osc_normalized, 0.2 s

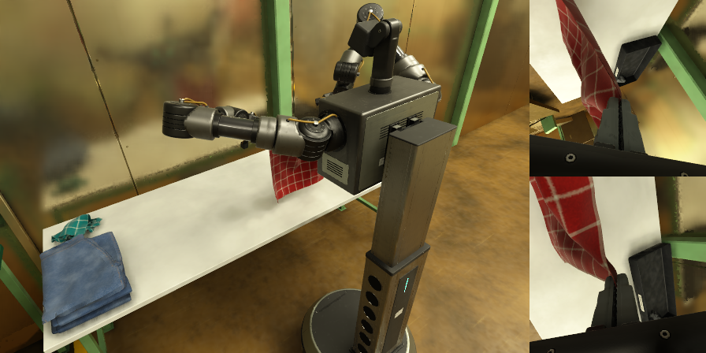R 462 -148 389, 57 -1 -82, 82 -1 57, 2. L 468 141 393, 40 -71 -58, 82 -1 57, 2. Base. Camera -564 793 964, 73 -43 -54, -54 -84 -7

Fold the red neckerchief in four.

[0.000, 0.000, 0.000, 0.000, 0.000, 0.000, 0.99, 0.000, 0.000, 0.000, 0.000, 0.000, 0.000, 1.00, 0.000, 0.000, 0.000]
